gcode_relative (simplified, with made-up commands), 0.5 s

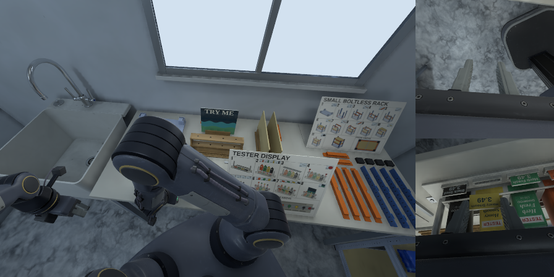R 338 7 83, 37 -29 -88, 61 79 0, 47. L 350 321 213, 0 0 -100, -50 -86 0, 36. Base. Head -25 52. Camera 40 -30 798, 56 -26 -79, -42 -91 0

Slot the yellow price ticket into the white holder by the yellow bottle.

T1 G91 G1 X9.0 Y1.1 Z-17.3 A-0.9 B-0.7 C5.0 S41.5
